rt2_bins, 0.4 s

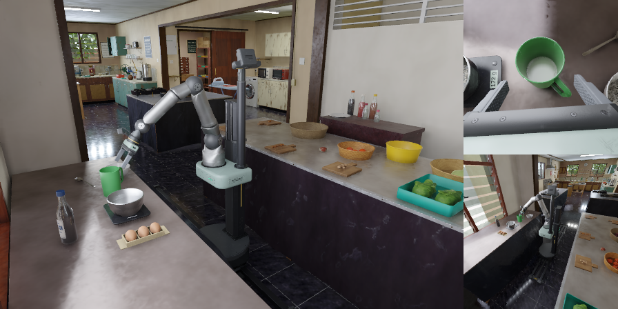R 620 -8 167, 61 -2 -79, -3 -100 0, 110. Base. Camera 1020 1553 712, -56 -77 -32, -81 59 0

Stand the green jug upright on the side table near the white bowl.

0 84 129 166 128 128 128 0 128 128 128
